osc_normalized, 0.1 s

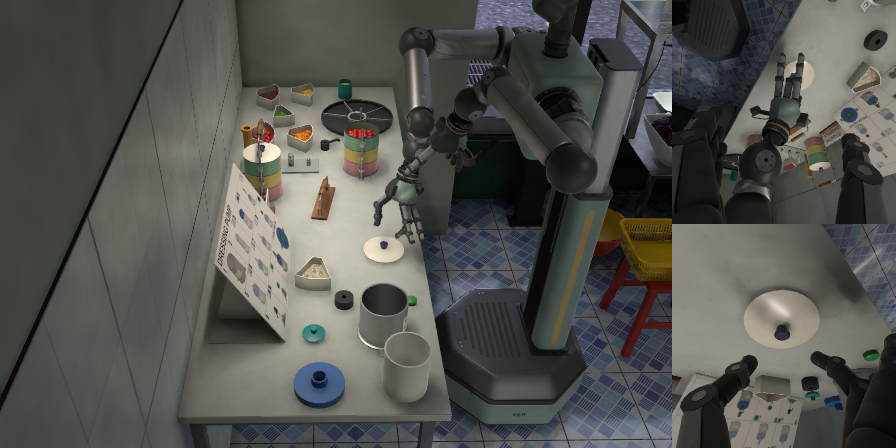R 491 199 884, 30 31 -90, -72 70 0, 59, tips 0 -39 145, 23 102 129, 0 38 146, -23 99 133. L 393 240 1118, 27 -28 -92, 86 51 10, 126, tips 0 76 145, 23 -74 147, 0 -74 146, -23 -74 147. Base. Camera 650 1725 2086, -1 -79 -62, -100 0 1

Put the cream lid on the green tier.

[0.009, 0.006, -0.064, 0.000, 0.000, 0.000, 0.30, 0.000, 0.010, 0.000, 0.000, 0.000, 0.000, 0.000, -0.010, 0.000, 0.000, 0.000, 0.000, 0.000, 0.000, 0.000, 0.000, 0.000, 0.000, -1.00, 0.000, 0.000, 0.000, 0.000, 0.000, 0.000, 0.000, 0.000, 0.000, 0.000, 0.000, 0.000, 0.000, 0.000, 0.000]
